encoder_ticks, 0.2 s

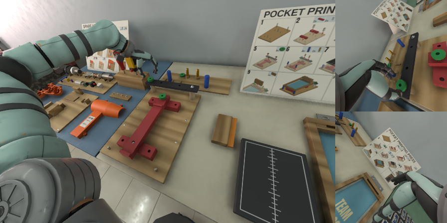R joints 108 91 -62 106 124 -89 51, 538 -272 1086, 1 0 -100, 94 34 0, 81, tips 13 -10 103, 18 89 104, 3 90 105. L joints 121 104 -109 90 141 -62 -12, 547 455 969, 0 0 -100, -88 47 0, 40, tips 13 -14 104, 20 -68 106, 5 -65 105. Torso joints 143. Base. Head 36 35. Camera 200 53 1252, 49 49 -72, 57 -81 -15
3274,3083,1347,3255,3463,1037,2628,81,13,-10,103,18,89,104,3,90,105,3429,3235,811,3066,3649,1347,1915,40,13,-14,104,20,-68,106,5,-65,105,143,0,0,2048,2460,2442

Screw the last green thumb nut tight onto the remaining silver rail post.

3273,3081,1347,3253,3462,1038,2627,81,13,-10,103,18,89,104,3,90,105,3439,3196,812,3054,3572,1373,2050,34,13,-17,104,20,-66,105,5,-63,105,143,0,0,2048,2460,2442
